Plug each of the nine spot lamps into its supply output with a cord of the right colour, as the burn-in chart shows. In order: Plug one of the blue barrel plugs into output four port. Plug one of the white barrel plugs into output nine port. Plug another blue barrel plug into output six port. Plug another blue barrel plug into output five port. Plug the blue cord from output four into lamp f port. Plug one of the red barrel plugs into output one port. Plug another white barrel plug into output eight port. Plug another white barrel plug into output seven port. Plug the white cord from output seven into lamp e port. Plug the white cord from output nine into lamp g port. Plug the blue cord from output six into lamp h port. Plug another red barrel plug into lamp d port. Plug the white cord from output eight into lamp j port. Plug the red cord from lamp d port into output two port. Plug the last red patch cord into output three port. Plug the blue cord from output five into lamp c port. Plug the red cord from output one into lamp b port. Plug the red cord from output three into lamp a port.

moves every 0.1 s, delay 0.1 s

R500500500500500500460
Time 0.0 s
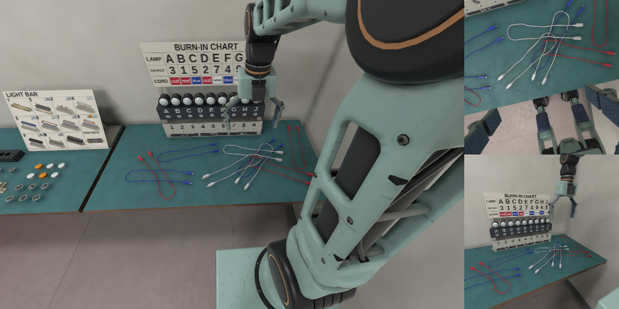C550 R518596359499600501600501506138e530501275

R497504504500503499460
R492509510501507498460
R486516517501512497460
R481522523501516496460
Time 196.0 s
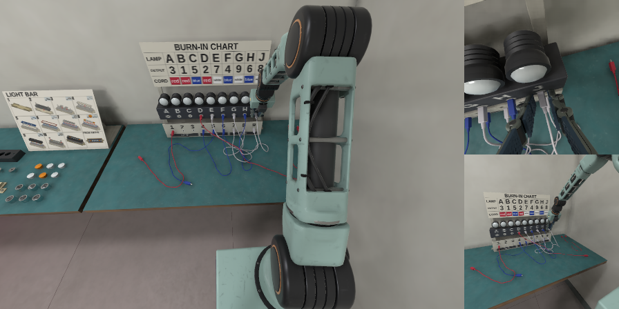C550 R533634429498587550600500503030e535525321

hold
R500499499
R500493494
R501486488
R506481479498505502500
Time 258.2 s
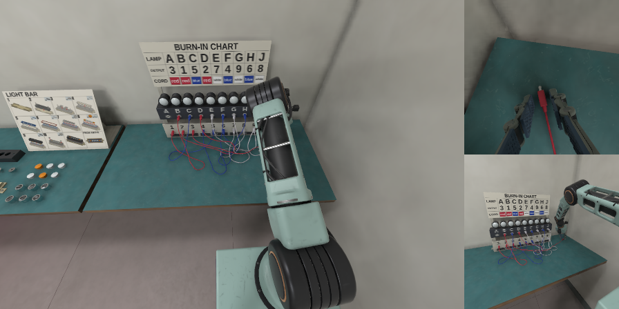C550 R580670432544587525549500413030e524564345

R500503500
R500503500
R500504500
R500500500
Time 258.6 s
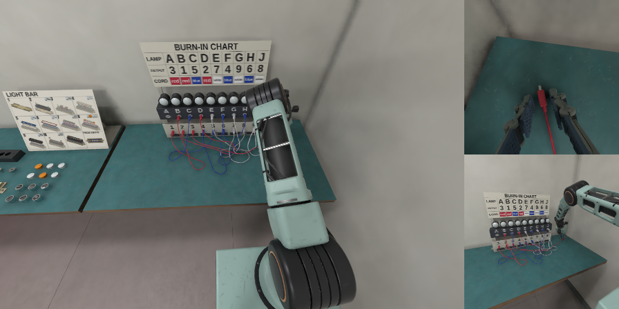C550 R580671433544586525549501413030e524564345

hold
hold
hold
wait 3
R500500500500501500480
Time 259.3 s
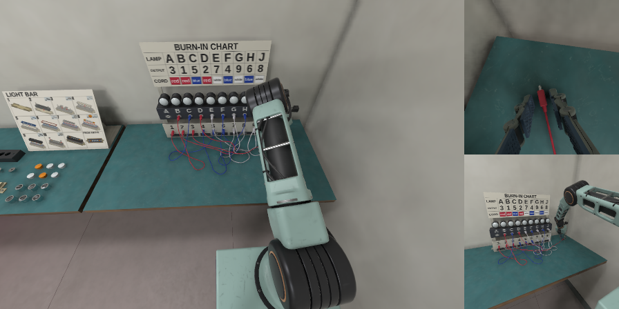C550 R580671433543587525549501413030e524564345

hold
hold
hold
hold
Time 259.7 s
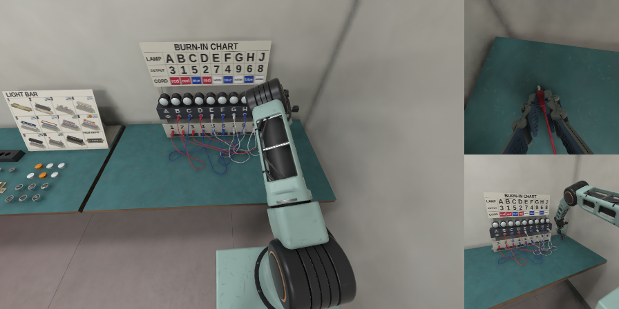C550 R580671432544587524548500412011e524564345

R500499500500500500497
hold
hold
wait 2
R500490500
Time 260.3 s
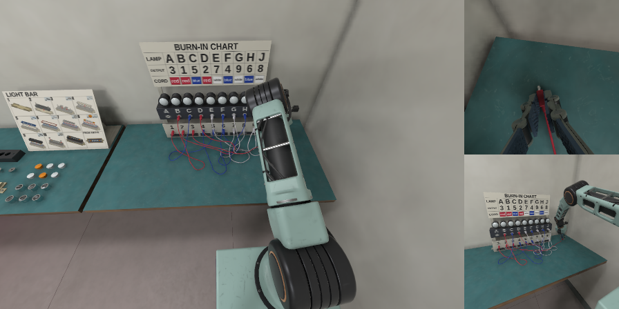C550 R580671432544587524548501412011e524564345

R499479499500499500494
R494469495500499500494
R488464489499499500494
R478461480499498500500
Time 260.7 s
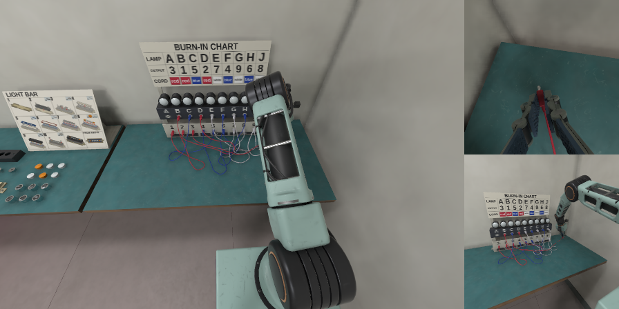C550 R578661431543586525549501413011e522554341

R470460472499497500500
R465461466499497500500
R463463465498497500500
R461465465498496501500
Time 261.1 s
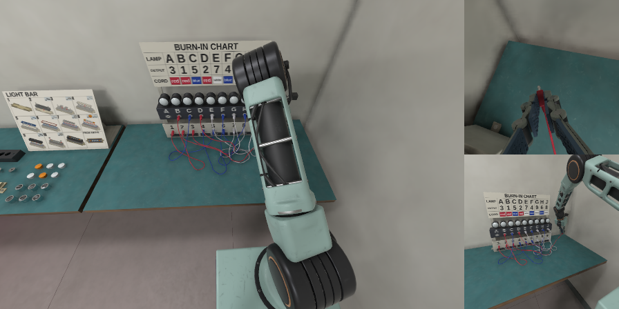C550 R565644419542587527554501416010e512535327

R458467467498495501500
R453473472497493501500
R446481479497490501500
R441489487497487501500
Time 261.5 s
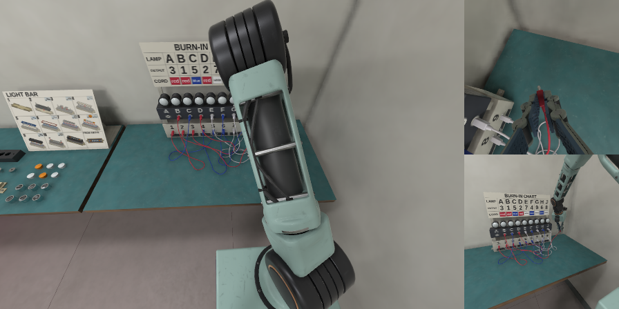C550 R546631406537588529562500421010e506522311

R438496493497485502500
R436500497498484502500
R436500498499483502500
R437500498499483501500
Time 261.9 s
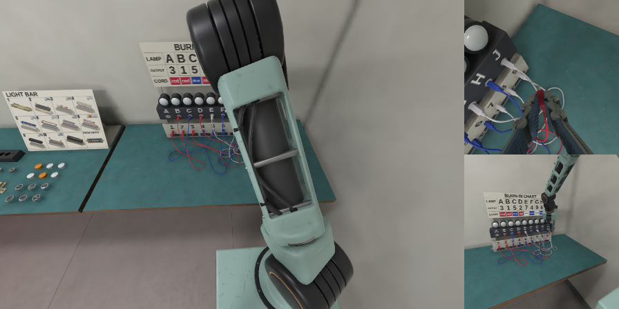C550 R519629403528590534578499437010e501519304

R437500498500483501500
R436501498500483501500
R437500497501483501500
R438501497501483501500
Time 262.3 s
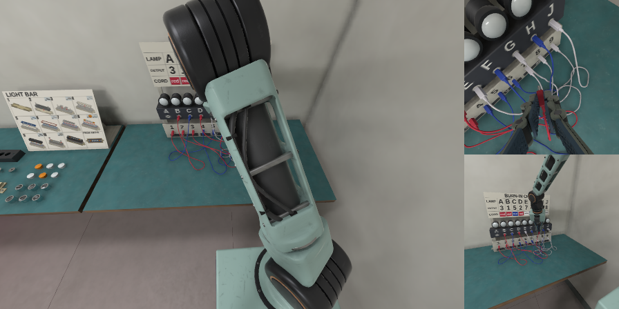C550 R492629402519590540591500459010e496520302

R437500498502483501500
R437500499502483500500
R436500499502484500500
R437501501502486500500
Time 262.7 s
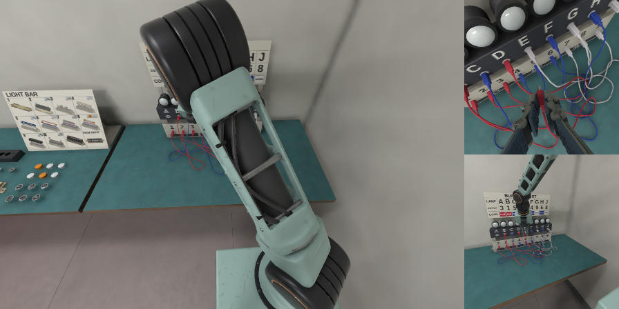C550 R464629401508589545599500483010e490523301

R438501504503489500500
R440502507503491500500
R442503510502493500500
R450505513501495501500
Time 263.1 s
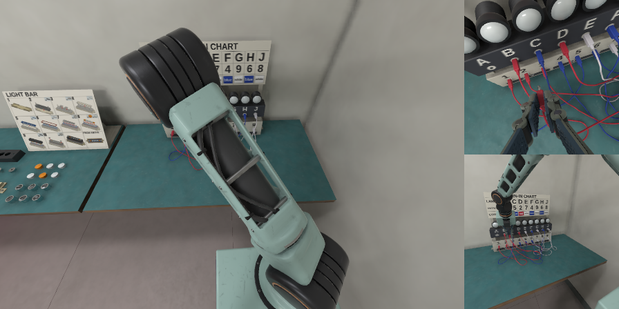C550 R438630403501587549600499498010e480533304

R459506517502496501500
R472508522502497501500
R484509524501498501500
R493508522
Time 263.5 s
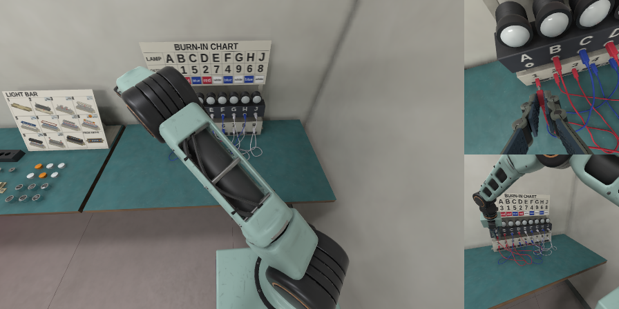C550 R422632411499587550600499503010e474547312

R498506517
R500503509
hold
R500499500
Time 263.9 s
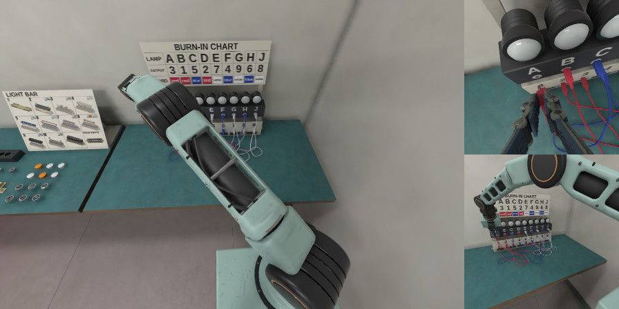C550 R421635417498587550600500504010e474551315

hold
hold
R500500502
R500499504
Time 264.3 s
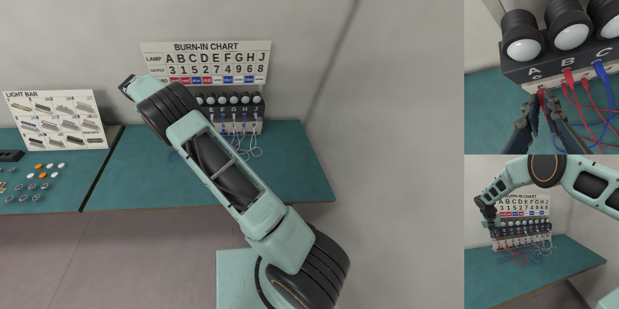C550 R421635417498586550600500504010e474551315

R500499505
R500499505
R500499505
R500500505
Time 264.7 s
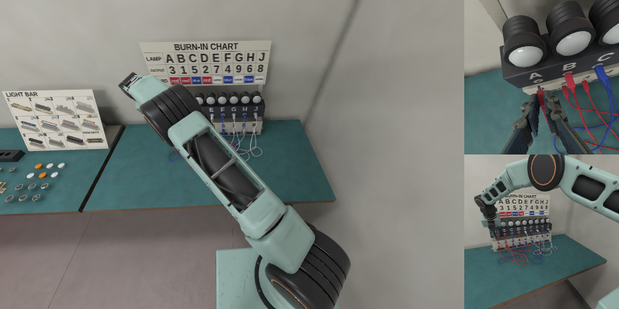C550 R421634419498586550600500504010e475553317

R500500505500499500500
R499500505
R499500505500500500500
R500500505
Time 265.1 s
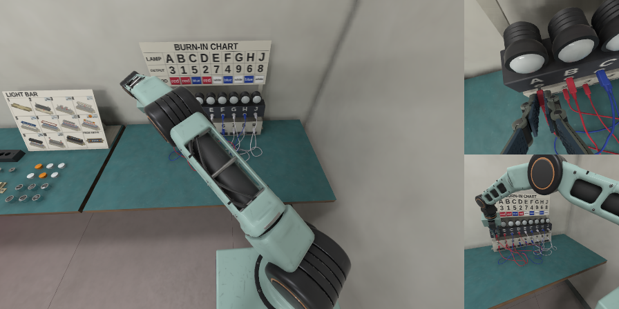C550 R421634421498587550600500504010e475556319

R500500506
R499498507
R499498507
R499499508
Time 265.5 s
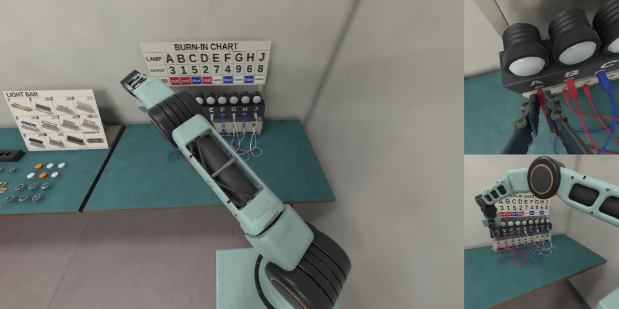C550 R421634423498587549600499504010e475558320

R499499509
R499499510
R499499511
R499499511
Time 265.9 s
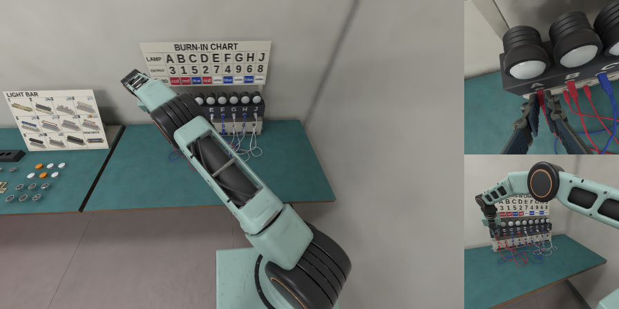C550 R421634424498587549600500504010e475561322

R499499510
R499499511
R500501501500500500500
R500500501501500500500
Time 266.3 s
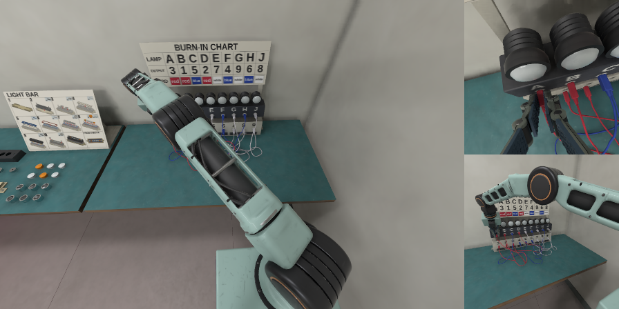C550 R421634424499588548600499504010e475561322

hold
R500500502
hold
hold
R500499500502499501500
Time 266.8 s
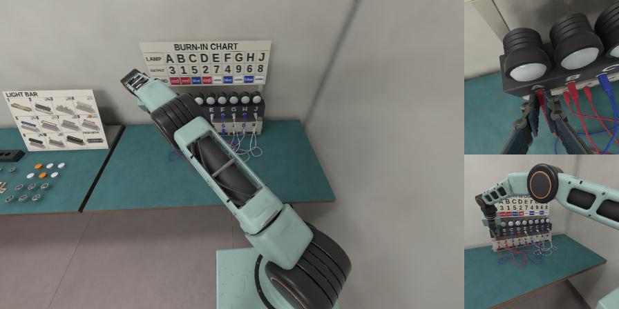C550 R421634424499587549600499504010e475561321

R500499499
hold
R499498499
hold
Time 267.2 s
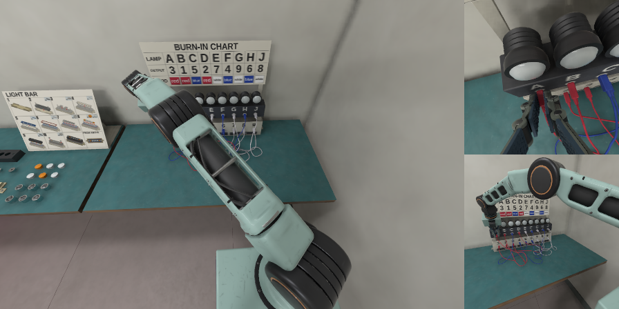C550 R421635423498587550600500505010e475558320

hold
R499498499500500500519
hold
hold
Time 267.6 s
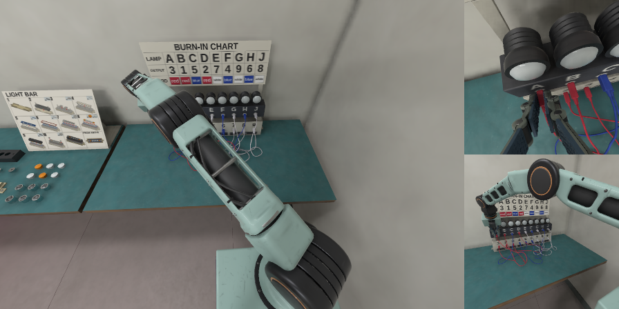C550 R421634423498587550600500504015e475558320

hold
R501501500
hold
R501496497
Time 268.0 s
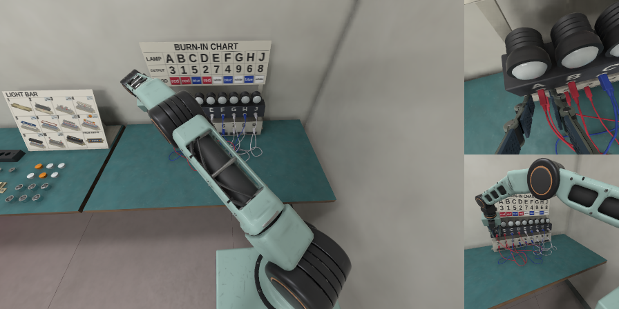C550 R421634423498587550600500504030e475558320

R501489491
R506482485
R514478479
R527479476498500500500
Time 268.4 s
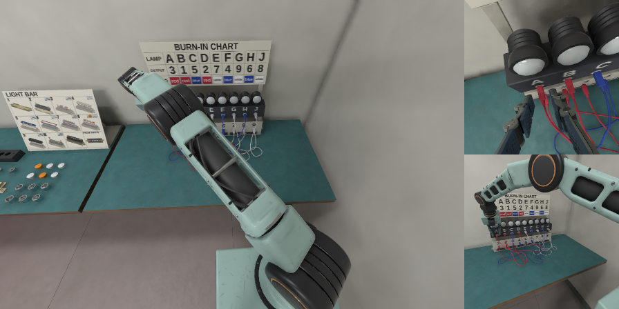C550 R423629419498587550600500504030e477547314

R541484475497500499500
R551489476496501499500
R555493477495501500500
R556494479495500500500
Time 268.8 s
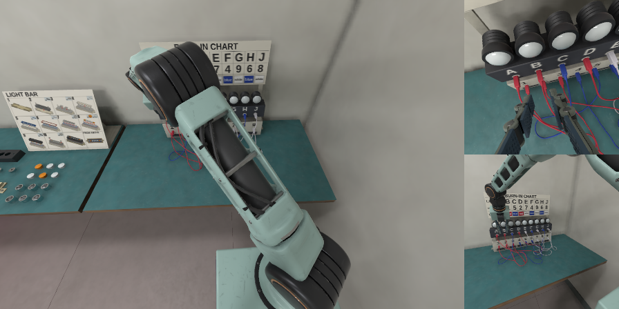C550 R440622408498588547600500504030e489527306

R554495480495500499500
R549495480495501499500
R543496483496501499500
R537497486496501499500
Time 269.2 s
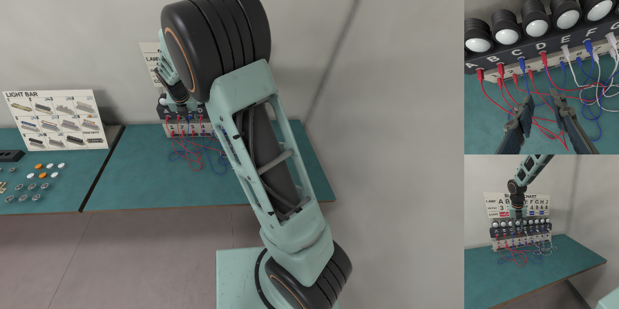C550 R463620399498591542600501504030e502516300

R532497488
R525497491498500499500
R519498493498500499500
R512499496
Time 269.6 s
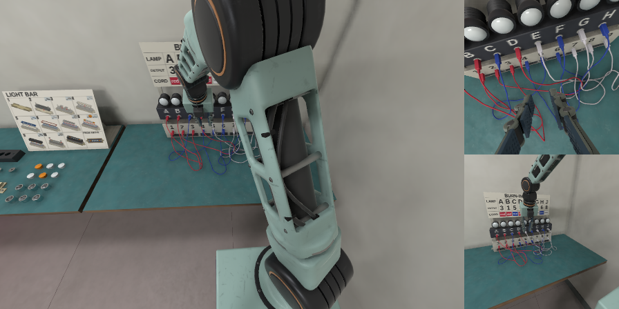C550 R475619394499592539600500504030e508512297

R505500498
hold
hold
hold
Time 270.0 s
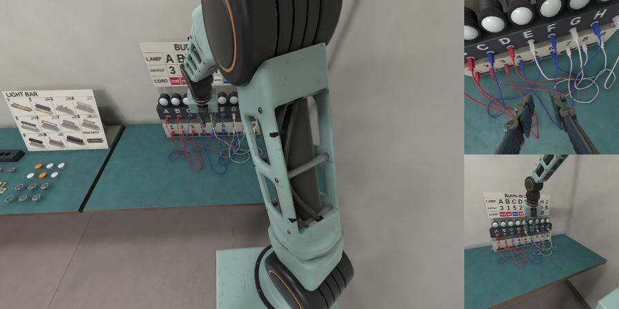C550 R478619393499592538600500504030e509512296

hold
hold
hold
hold
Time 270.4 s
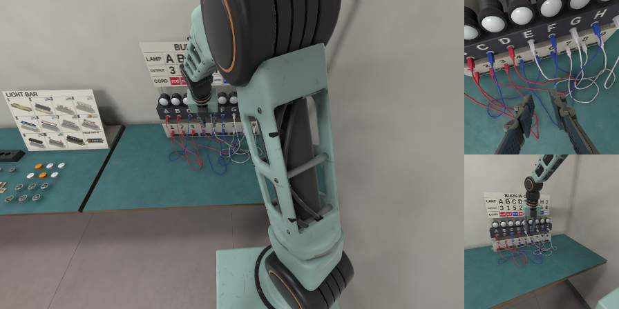C550 R477619393499592538600499504030e509512296

hold
hold
hold
hold
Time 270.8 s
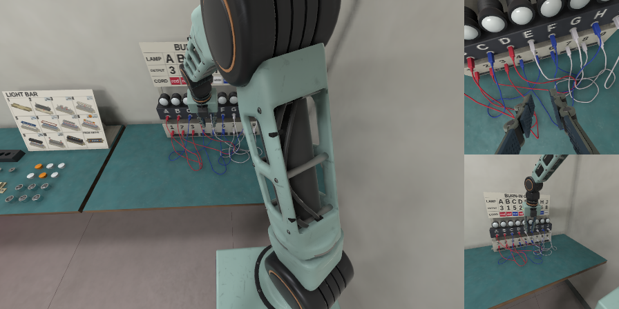C550 R477619393499592538600499504030e509512296

done
